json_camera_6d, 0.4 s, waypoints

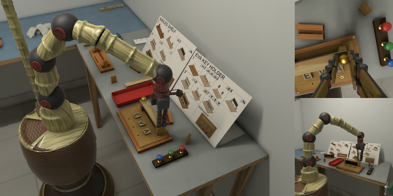R 61 108 1298, 0 73 69, 21 67 -71, 25. Base. Camera 1073, 0 -74 -68
{"arm": {"position": [0.061, 0.108, 1.298], "rotation": [0.977, -0.149, 0.151, 0.212, 0.670, -0.711], "gripper": 0.025}, "base": [0.000, 0.000, 0.000]}

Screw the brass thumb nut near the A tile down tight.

{"arm": {"position": [0.062, 0.110, 1.296], "rotation": [0.592, -0.553, 0.586, 0.806, 0.403, -0.434], "gripper": 0.039}, "base": [0.000, 0.000, 0.000]}
